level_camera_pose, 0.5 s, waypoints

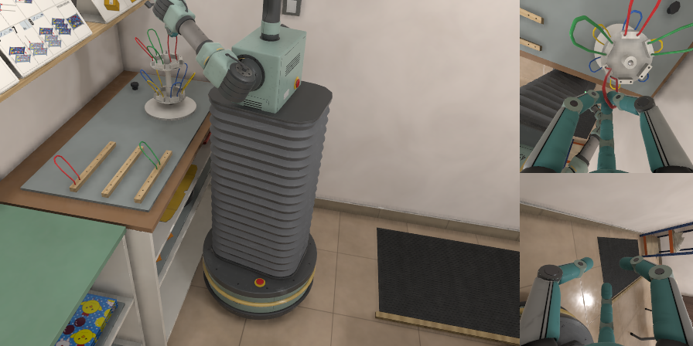R 320 1313 1778, 78 57 24, 55 -47 -69, 45, tips 0 -31 147, 27 15 146, -27 16 147. L -324 632 1774, 0 100 0, -66 0 75, 0, tips 0 9 146, 7 -2 146, -5 -2 147. Base. Camera 1781, 3 60 80, 100 -5 0
R580828695578557524555453431045t500500500i500500500m500500500 L419658694500600500434500575000t500500500i500500500m500500500 B500500500

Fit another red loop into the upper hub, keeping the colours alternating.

Rm499500500 L419660693t500495498i493503496m508504496
